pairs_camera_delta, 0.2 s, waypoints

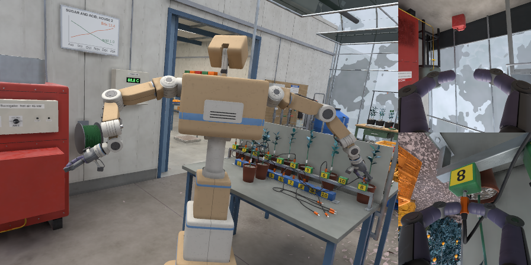R 974 281 1530, 52 80 30, -23 -21 95, 7, tips 0 -12 129, 0 12 130. L -580 155 1127, -88 46 -13, 25 20 -95, 25, tips 0 21 130, 0 -20 131. Base. Camera 625, 9 -98 -18

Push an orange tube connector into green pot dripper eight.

R: position x=+0 y=+3 z=+1 rotation rx=+0.0 ry=+0.0 rz=+0.0 grip=-7 thumb thumb_x=+0 thumb_y=+9 thumb_z=-5 index index_x=+0 index_y=-17 index_z=-12 | L: position x=+0 y=+0 z=+0 rotation rx=+0.0 ry=+0.0 rz=-0.1 grip=-1 thumb thumb_x=+0 thumb_y=+0 thumb_z=+0 index index_x=+0 index_y=-1 index_z=+0 | base forward=+0 left=+0 turn_left=+0.0
